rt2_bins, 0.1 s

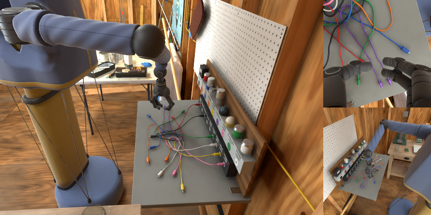R 597 142 84, 6 6 -100, -96 26 -4, 22, tips 0 -23 159, 15 22 160, -15 21 160. Base. Camera 875 -969 837, -21 81 -54, 97 26 1

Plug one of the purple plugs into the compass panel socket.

0 124 149 124 127 127 148 219 128 128 128 128 128 128 128 128 128 128 128 128
